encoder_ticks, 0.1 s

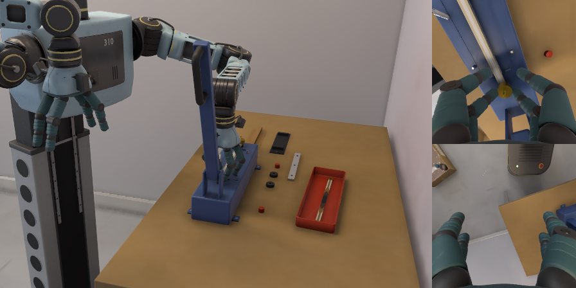R joints -3 119 24 132 -55 84 137, 329 -263 304, 0 0 -100, 0 100 0, 112, tips 19 -66 131, 19 66 131, -19 66 131, -19 -66 131. L joints 71 40 -82 109 -107 94 64, 428 133 99, 0 6 -100, 100 -6 0, 35, tips 19 26 131, 19 -26 131, -19 -16 132, -19 19 134. Torso joints 708. Base. Camera 1035 -813 640, -51 77 -38, 82 57 3
2016,3407,2321,3549,1423,3007,3609,112,19,-66,131,19,66,131,-19,66,131,-19,-66,131,2851,2507,1118,3290,834,3115,2775,35,19,26,131,19,-26,131,-19,-16,132,-19,19,134,708,0,0,2048

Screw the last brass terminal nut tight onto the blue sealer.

2015,3408,2322,3549,1423,3007,3609,112,19,-66,131,19,66,131,-19,66,131,-19,-66,131,2869,2507,1099,3288,825,3096,2509,35,19,26,131,19,-25,131,-19,-9,129,-19,7,130,708,0,0,2048
